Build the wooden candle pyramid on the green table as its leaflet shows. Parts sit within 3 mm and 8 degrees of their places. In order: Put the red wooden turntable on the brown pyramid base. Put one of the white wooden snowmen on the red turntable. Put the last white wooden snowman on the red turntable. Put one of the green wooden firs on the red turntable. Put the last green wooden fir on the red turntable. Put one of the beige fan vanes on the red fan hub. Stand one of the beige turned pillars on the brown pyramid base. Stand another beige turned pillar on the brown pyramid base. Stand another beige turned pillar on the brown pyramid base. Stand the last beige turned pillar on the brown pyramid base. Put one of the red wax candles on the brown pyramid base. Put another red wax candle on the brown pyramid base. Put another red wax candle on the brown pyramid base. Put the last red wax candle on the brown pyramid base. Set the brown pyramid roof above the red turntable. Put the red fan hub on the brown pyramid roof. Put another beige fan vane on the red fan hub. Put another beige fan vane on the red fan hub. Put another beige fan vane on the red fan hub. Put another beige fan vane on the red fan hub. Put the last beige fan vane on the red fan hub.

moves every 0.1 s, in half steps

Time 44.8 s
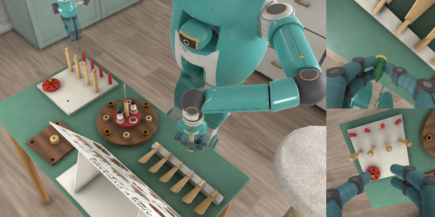C547 R427681506500600500555500416030t500476646i512523647m488523646e434634579 L532723418508599509401507513009t500514645i512487646m488489647e599643404

L416470551497466499500
L417476553497466499500
L417482553496466501500
L415488554496466501500
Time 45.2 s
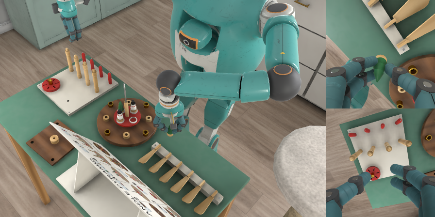C547 R427681506499600500555500416030t500476646i512523647m488523646e434634579 L514717429506599508401507488009t500514645i512487646m488490646e581642407

L414492552498466501500
L415496554497464499500e413498536
L415504554497466499500e413500542
L418514551496468499500
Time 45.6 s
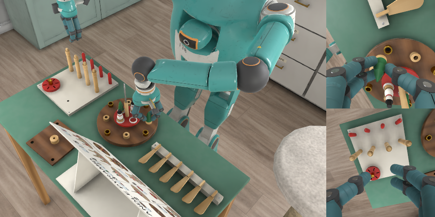C547 R427681506499600500555500416030t500476646i512523647m488523646e434634579 L496716441506600508408508462008t500514645i512487646m488490646e562642414

L425524546497470499500
L446530533498478501500
L470530518499488503500
L488520508501494502500t500492497
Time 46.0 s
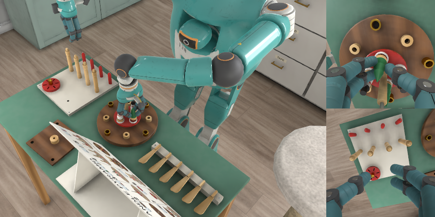C547 R427681506500600500555500416030t500476646i512523647m488523646e434634579 L484722449505600507415508447008t500514645i512487646m488490646e551647422

L498506501500498500500
L500500500
L500500500
hold
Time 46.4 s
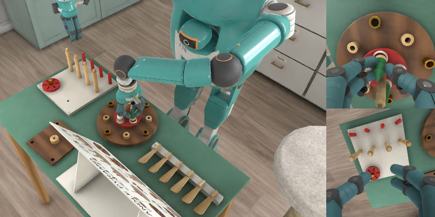C547 R427681506500600499555500416030t500476646i512523647m488523646e434634579 L483723449505600507416508447008t500514645i512487646m488490646e550647423

L502502499
L503504501
L501510502
L500512500
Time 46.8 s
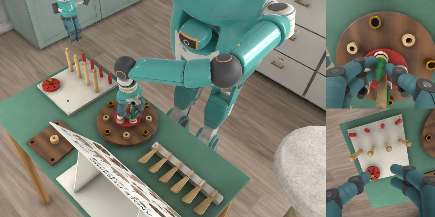C547 R427681506500600500555500416030t500476646i512523647m488523646e434634579 L484724449505600507416508447008t500514645i512487646m488490646e550648423

L500508500
hold
hold
L502502499503500501500t500494498i500504499m500505499
L502504499503500503500t500498499i500501499m500502499
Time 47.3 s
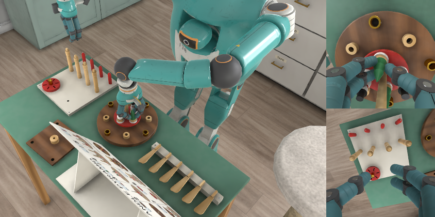C547 R427681506500600499555500416030t500476646i512523647m488523646e434634579 L484725449504600508416508447009t500514645i512487646m488490646e550649422

Lt500501500i500499500m500499500
Lt500502500i500498500m500498500
Lt500503500i500497500m500497500
Lt500504500i500496500m500496500
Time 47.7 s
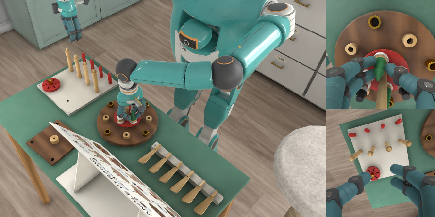C547 R427681506500600500555500416030t500476646i512523647m488523646e434634579 L484726449503600509416507447013t500516645i512485646m488488647e551649422

Lt500508500i500491500m500489500
Li500493500
hold
hold
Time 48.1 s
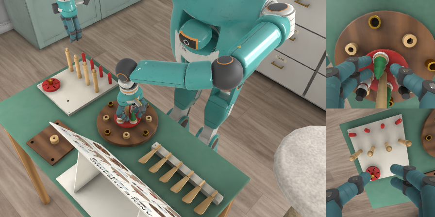C547 R427681506500600500555500416030t500476646i512523647m488523646e434634579 L484726449503600509416507447029t500524645i512478646m488478647e551649422

L499482498t500498500i500501500m500502500
L499462496t500494499i500504500m500506499
L498452494t500499500i500500501m500501500
L500454494500496500500t500496499i500503500m500504499
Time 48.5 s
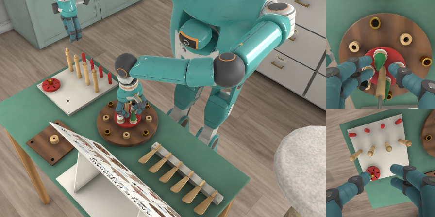C547 R427681506499600499555500416030t500476646i512523647m488523646e434634579 L484719448503600508416507447023t500520645i512479646m488481646e552645421

L511454484499472498500t500500501m500500501
L525460468499444496500t500497499i500503499m500503499
L536474456497420497500t500494498i500505498m500505498
L542490450496406495500t500500501i500501500m500499500
